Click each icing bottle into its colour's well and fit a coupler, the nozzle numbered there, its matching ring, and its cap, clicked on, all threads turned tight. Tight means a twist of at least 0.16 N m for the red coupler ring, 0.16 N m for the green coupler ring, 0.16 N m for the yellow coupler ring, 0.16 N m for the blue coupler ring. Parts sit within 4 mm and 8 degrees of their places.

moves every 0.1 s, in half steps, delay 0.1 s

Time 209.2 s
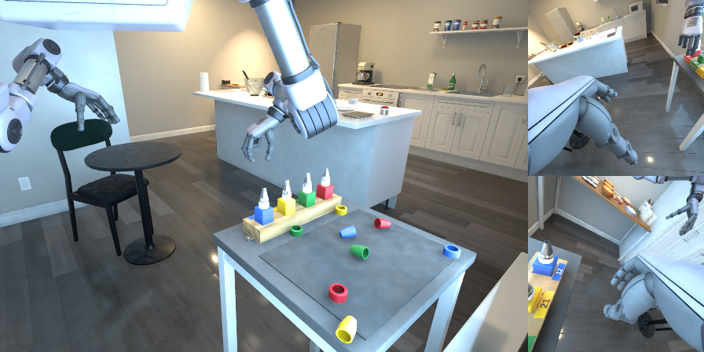C521 R499574490500600500403500477043t515518625i523576626m505576625r489540566l473537559e532526419 L370548491529595487450504413096t515512623i526395624m505394625r484394622l460398603e360532404

R531490451500568500500
R534494448500582500500
R533496450501588502500
R530498454501590502500
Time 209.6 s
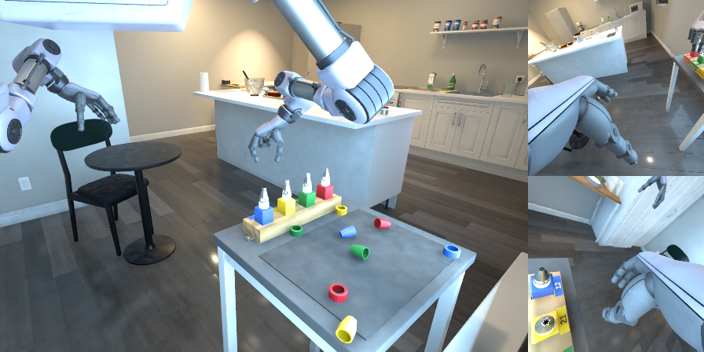C521 R506573480501600500405501532049t515515625i523579625m505579625r489540566l473537559e554509399 L370548491529595487450504413096t515512623i526395624m505394625r484394622l460398603e360532404

R524500456503588501500
R524500456503590501500
R524500456503590501500
R525500458502590499500
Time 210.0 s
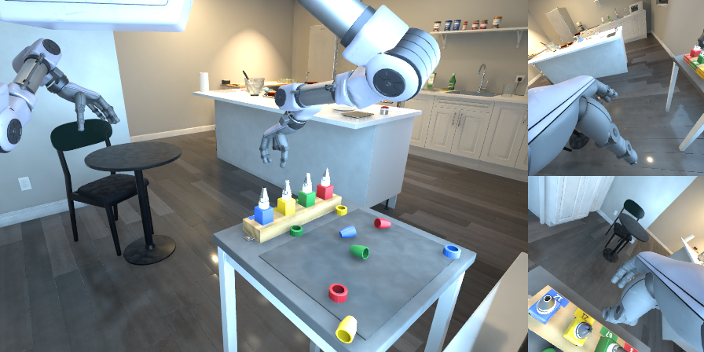C521 R511573471500600500443500582049t515515625i523579625m505579625r489540566l473537559e556501380 L370548491529595487450504413096t515512623i526395624m505394625r484394622l460398603e360532404

R525500458502590499500
R527500457500590500500
R529502456500590500500
R531506456501592497500
